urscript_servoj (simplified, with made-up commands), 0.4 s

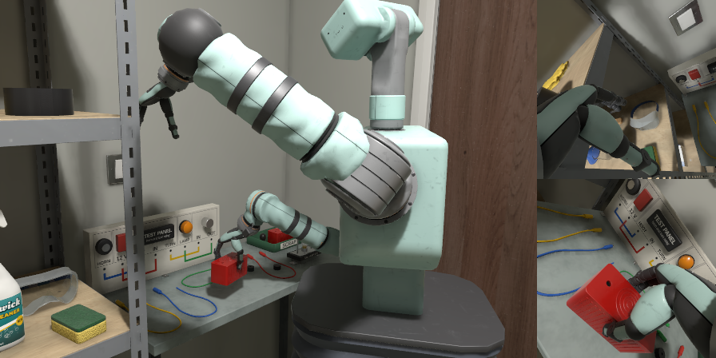R joints 3 23 -11 127 39 -111 71, 394 -262 100, 1 0 -100, 96 -27 1, 50, tips 12 8 104, 18 70 105, 4 71 105. L joints 124 38 -85 86 119 -96 105, 488 -22 479, 0 0 -100, -100 0 0, 81, tips 13 10 103, 18 -89 104, 3 -90 105. Torso joints 361. Base. Camera 37 862 564, 21 -96 -18, -98 -22 2
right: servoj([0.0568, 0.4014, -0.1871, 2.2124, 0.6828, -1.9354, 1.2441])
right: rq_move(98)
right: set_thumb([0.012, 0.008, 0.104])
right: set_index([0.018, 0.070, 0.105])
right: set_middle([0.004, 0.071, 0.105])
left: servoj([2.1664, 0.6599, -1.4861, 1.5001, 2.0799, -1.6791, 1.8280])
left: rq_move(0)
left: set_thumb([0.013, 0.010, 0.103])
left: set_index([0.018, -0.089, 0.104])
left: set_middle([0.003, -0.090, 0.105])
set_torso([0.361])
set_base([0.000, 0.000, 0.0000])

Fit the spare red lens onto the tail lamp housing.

right: servoj([-0.1076, 0.5215, 0.0694, 2.3231, 0.8680, -1.9233, 1.1756])
right: rq_move(146)
right: set_thumb([0.014, 0.029, 0.102])
right: set_index([0.018, 0.058, 0.104])
right: set_middle([0.004, 0.063, 0.104])
left: servoj([2.1662, 0.6595, -1.4864, 1.4991, 2.0798, -1.6794, 1.8273])
set_base([0.000, 0.000, 0.0002])
